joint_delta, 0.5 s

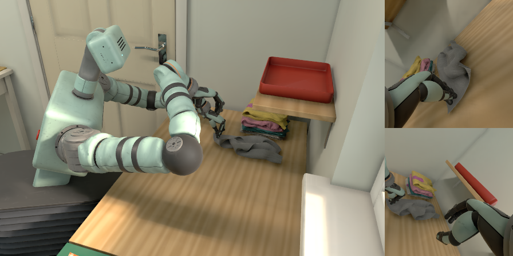R joints 115 67 -53 129 106 -116 116, 529 -100 229, 25 4 -97, 96 12 25, 30, tips 12 18 104, 18 61 105, 3 61 105. L joints 68 41 -31 110 69 -101 69, 620 93 12, 9 -4 -100, -93 35 -10, 0, tips 11 -44 103, 18 -40 105, 3 -37 104. Torso joints 76. Base. Camera 279 -980 723, 18 84 -52, 98 -20 2

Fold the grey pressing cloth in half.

R500499500499500500500501t500500500m500499500 L494502494528494462564500t504482492i498516493m501505497
